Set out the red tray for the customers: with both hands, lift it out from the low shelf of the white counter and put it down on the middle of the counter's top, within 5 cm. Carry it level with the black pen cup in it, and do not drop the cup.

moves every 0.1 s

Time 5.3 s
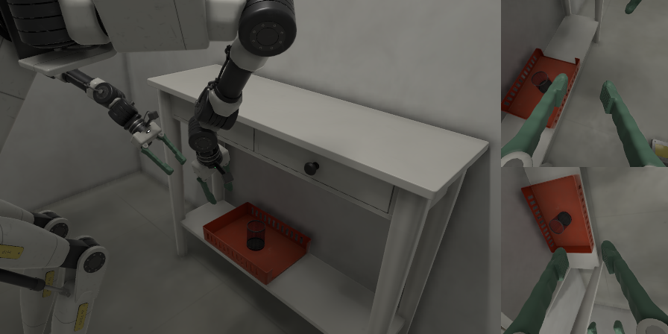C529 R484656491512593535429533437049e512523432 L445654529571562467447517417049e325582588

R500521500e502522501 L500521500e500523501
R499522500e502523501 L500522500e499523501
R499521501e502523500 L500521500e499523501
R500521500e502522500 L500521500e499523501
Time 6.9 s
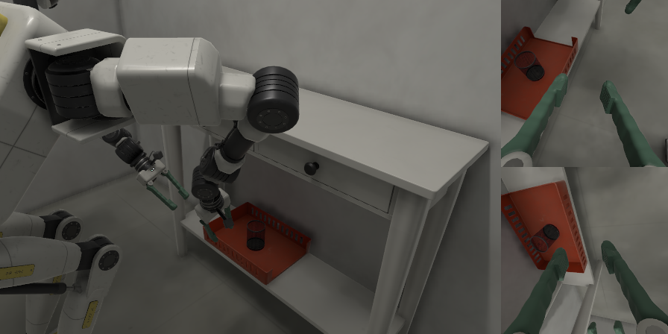C529 R484693491512593535429533437049e517562432 L445692530571562467447517417049e325623592

R500521500e504523499 L500521500e500526503
R500519500e504522498 L500520500e501525504
R500520500e504523498 L500520500e501526504
R500522500e504525499 L500521500e500527503
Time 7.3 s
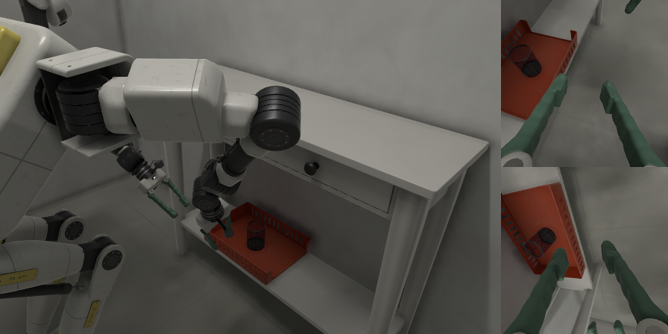C529 R484701491512593535429533437049e518572432 L445700530571562467447517417049e325634593

R500521500e504524498 L500520501e500527503
R500519501e504522498 L500519501e500526504
R500519500e504523498 L500520500e501526504
R501521500e504524498 L500521500e501527503
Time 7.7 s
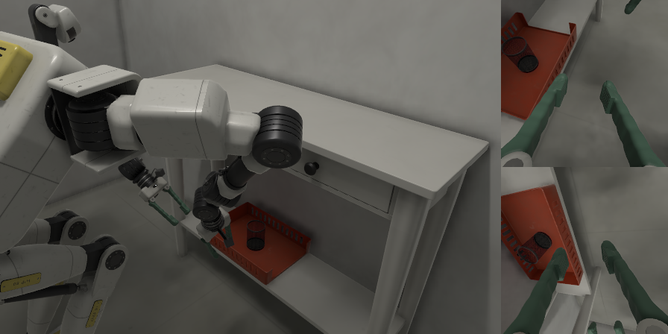C529 R484710491512593535429533437049e520582431 L445709530571562467447517417049e325645595

R500521500e503524498 L501521500e500527502
R500520501e503523499 L501519500e500526502
R500517501e503520498 L500516500e500525503
R500514500e503518496 L500514501501500500500e500523504
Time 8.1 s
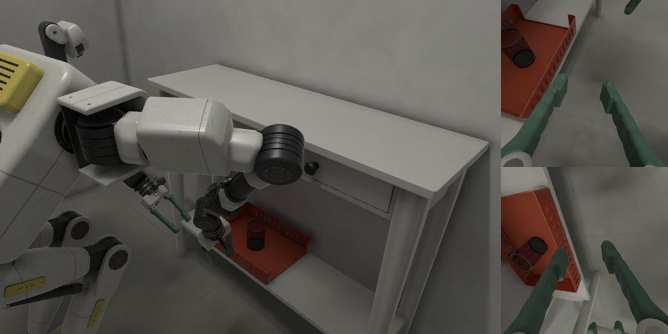C529 R484718492512593535429533438049e521592430 L445716530571562467447517417049e325657596

R500510500e502513496 L500511500e500518502
R500507500e501508499 L500507500e499512499
R500504500e501504501 L500504500e498506498
R500502500e500502501
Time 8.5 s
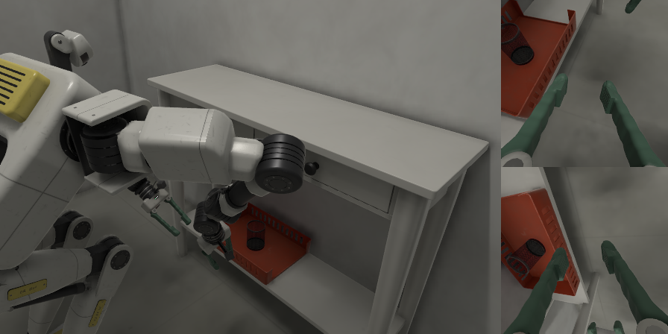C529 R484722492512593535429533437049e522596429 L445720530571562467447518417049e325662596

Re500501501
hold
hold
hold
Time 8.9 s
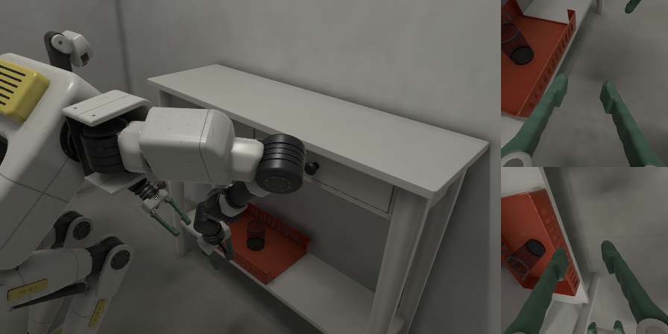C529 R484722492512593535429533438049e522596430 L445720530571562467447518417049e325662596

R507501505502500501500 L507501505499499498500
R515502512503500502500 L515502512499498497500
R525505520504500504500 L524505520498498496500
R531508527505500506500 L532507527497497494500
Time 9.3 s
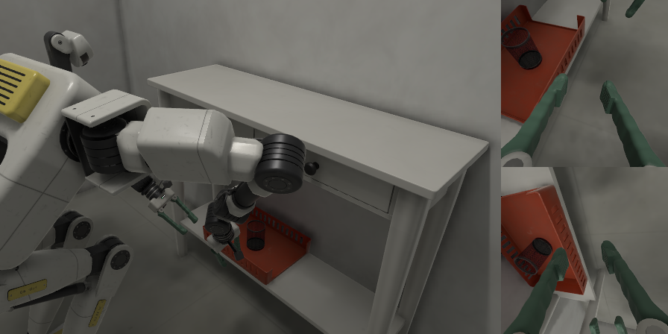C529 R492723498509591540428533439049e522595428 L453722536575558468450518415049e326663595

R537512531506500507500 L537512532497496493500
R539516532506500507500 L538516532497496492500
R535521529506500506500 L534521530497496492500
R529524525506500505500 L529524525497496493500
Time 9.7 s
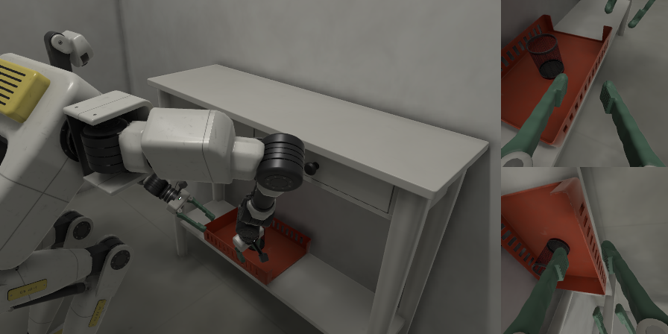C529 R507731510500588548425531442049e522597433 L469729548583547469456519412049e334665591

R520521517505500504500 L519521517498497495500
R511516509503500503500 L511516510498498497500
R504509504 L505509504
L501503501500499499500
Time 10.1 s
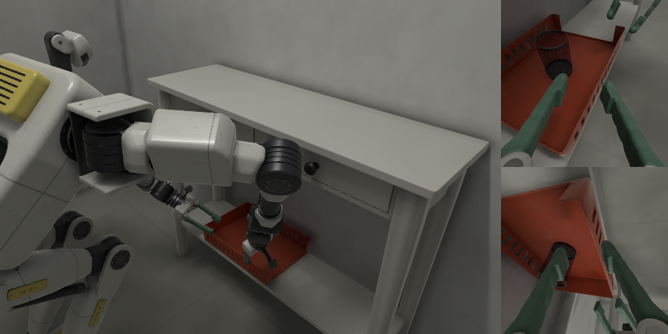C529 R512736514497586551424531443049e522602438 L473735552585543470459518411049e339667586

hold
hold
hold
L500501500
R500503500 L501504499
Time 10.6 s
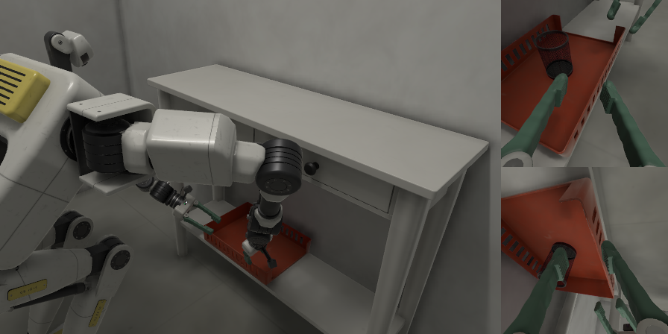C529 R512736514497586551424531443049e522602438 L473735552585543470460518410049e339667585

R500509500 L502508498
R500518500 L503515498
R500526500 L503522498
R500530500500500500484 L504527497500500500484
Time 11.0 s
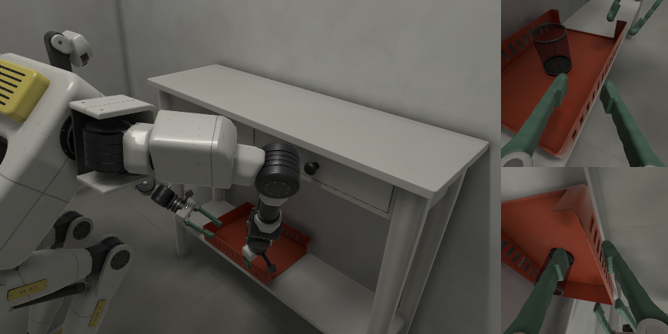C529 R512743514497586551424531443049e522608442 L474741551585543470459518410049e342669582

R500530500 L505527497
R500525500501500500469 L504522498500500501469
R500519500 L502516498
R500511500 L501510499
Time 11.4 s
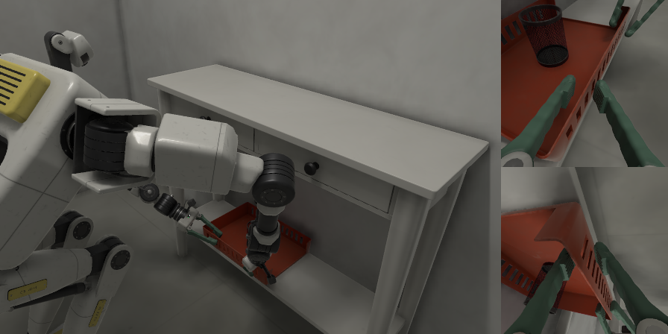C529 R512754514497586551424531443022e520616446 L476750550585543470459518411020e348670575

R499504501 L501505499
R500501500
hold
R500500500500500500481 L500500500500500500482
hold
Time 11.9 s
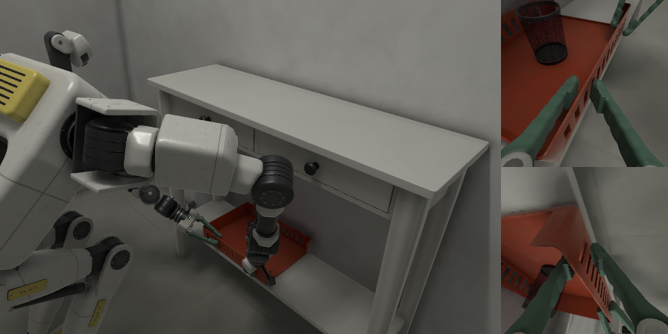C529 R512755514497586552424531443018e520618447 L476751550585543470459518410018e349670574

hold
hold
hold
hold
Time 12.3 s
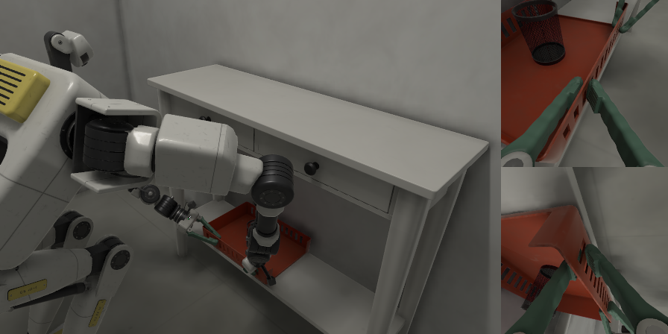C529 R512755514496586551424531443004e520617447 L476751550584544468458518411006e349670574

hold
L502499503500496499500
hold
hold
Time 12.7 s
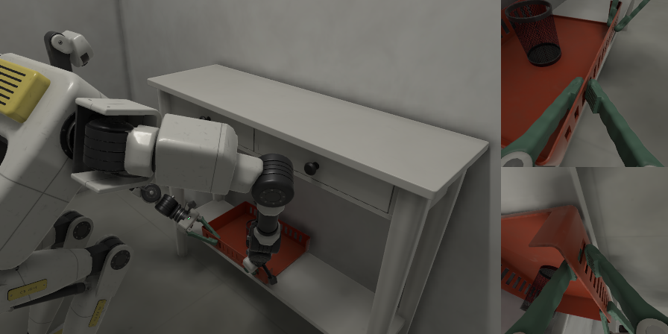C529 R512755515495586551425531441003e520617448 L475752549583544466455518413003e350669574

hold
R500494497 L502492503
R499487495 L502485501
R499477493 L501476499
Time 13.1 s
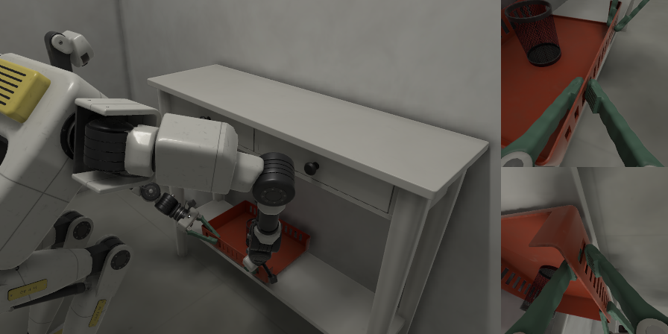C529 R512754514495586551425531441003e520615446 L475750549583544466455518413003e348669577

R498470491 L500469498
R497461489 L500460496
R497455487 L499454494
R497450486 L499449493
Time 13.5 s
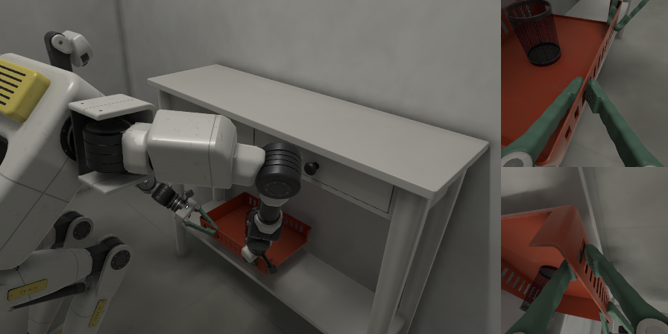C529 R511737510496586551426531441003e522602436 L474734544583544466454518413003e341667585

R496449486 L499447493
R496450486501504500500 L498448493
R496453485 L498450492
R496456483e481497435 L498454489
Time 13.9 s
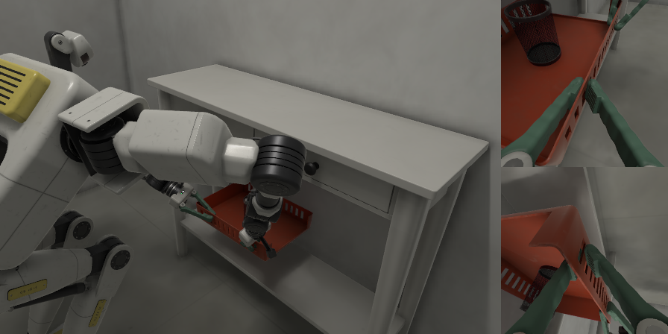C529 R509716504496586550425531441003e519590416 L472712538583544466454518413003e338663592

R495459481e475511431 L497456487
R494461479 L497459485
R493465477 L496462483
R493468475e463531445 L496465481
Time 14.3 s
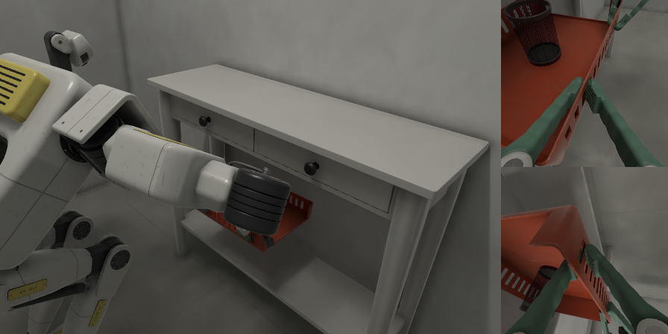C529 R506699495496586550426531441003e507597390 L469696530583544466454518413003e338660594

R492468471 L495465476
R491467466 L494464471
R489467461 L492465466
R488470457 L491467463
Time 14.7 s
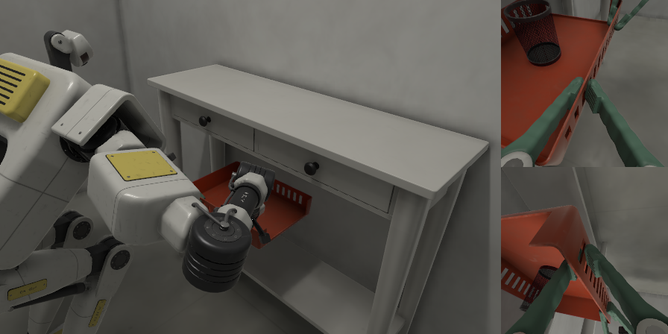C529 R502685481496586550426531441003e489609371 L465681516583544466454519413003e342660592

R488474455e447518463 L491471460
R487478453 L491475458
R486482451 L489479456
R486485450 L489482455
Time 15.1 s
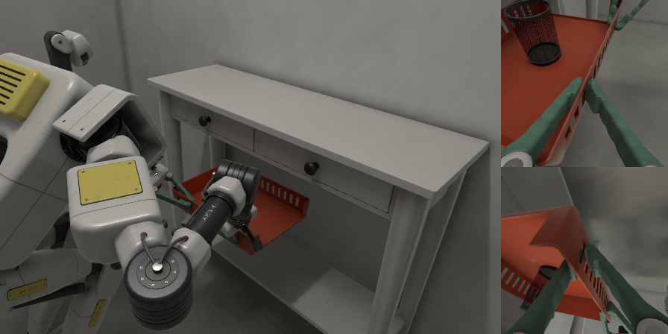C529 R496675462496586551425531441003e467615358 L459672497583544466454519413003e349664583

R486489450e438493473 L489486454
R486493450e437475472 L490489454
R486497451e438459477 L489492455e535492478
R485501450e440451482 L483504448e553472487
